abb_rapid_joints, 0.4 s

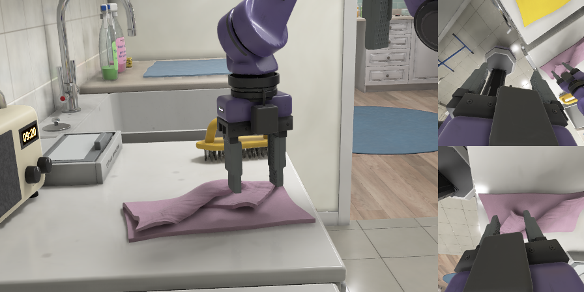R joints 159 16 -14 120 -5 -43 -59, 416 -367 58, 0 0 -100, 90 -43 0, 53. L joints 127 -6 75 59 92 116 -157, 480 -96 271, 0 0 -100, 0 -100 0, 94. Torso joints 705. Camera 950 117 315, -67 -69 -27, -71 70 -4
T_ROB_R: MoveAbsJ [159.0,16.4,-14.0,119.6,-5.3,-43.0,-59.1], vmax, fine, tool0;
T_ROB_R: g_MoveTo 53.1;
T_ROB_L: MoveAbsJ [127.0,-6.5,74.7,58.6,92.4,115.8,-157.1], vmax, fine, tool0;
T_ROB_L: g_MoveTo 94.0;
Set_torso [705.1];

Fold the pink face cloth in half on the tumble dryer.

T_ROB_R: MoveAbsJ [158.2,16.6,-13.9,119.4,-5.6,-42.2,-59.2], vmax, fine, tool0;
